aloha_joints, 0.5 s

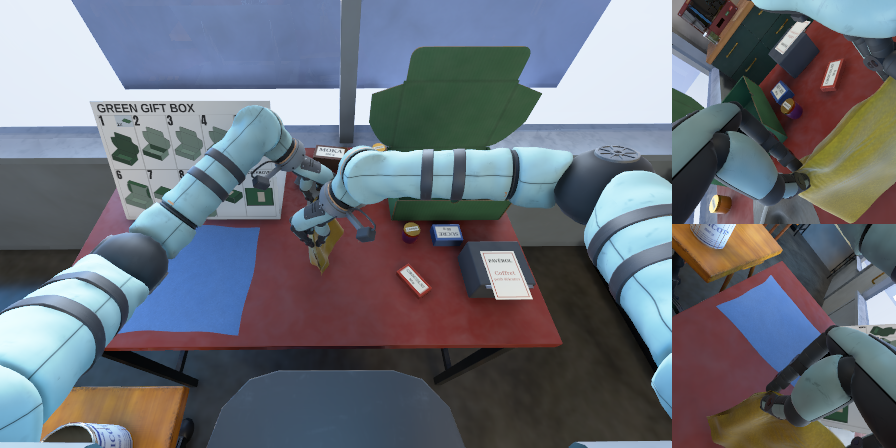R joints 73 33 -81 96 100 -50 -5, 401 50 962, 0 0 -100, 0 100 0, 0, tips 12 25 104, 15 37 104, 5 38 53. L joints 51 19 -31 72 99 -95 -23, 512 33 963, 1 -1 -100, -1 100 -1, 2, tips 13 -22 104, 16 -34 102, 6 -38 53. Torso joints 343. Base. Head 0 52. Camera 88 0 1464, 58 0 -81, 0 -100 0
[0.888, 0.335, -0.540, 1.249, 1.731, -1.663, -0.410, 0.02, 0.013, -0.022, 0.104, 0.016, -0.034, 0.102, 0.006, -0.038, 0.053, 1.282, 0.581, -1.414, 1.671, 1.738, -0.865, -0.082, 0.00, 0.012, 0.025, 0.104, 0.015, 0.037, 0.104, 0.005, 0.038, 0.053, 0.343, 0.000, 0.000, 0.000, -0.002, 0.909]

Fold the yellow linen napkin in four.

[0.894, 0.341, -0.540, 1.257, 1.744, -1.672, -0.395, 0.00, 0.013, -0.030, 0.102, 0.017, -0.029, 0.100, 0.006, -0.038, 0.052, 1.291, 0.586, -1.410, 1.680, 1.749, -0.873, -0.074, 0.00, 0.014, 0.035, 0.101, 0.017, 0.029, 0.101, 0.005, 0.038, 0.053, 0.343, 0.000, 0.000, 0.000, -0.001, 0.909]
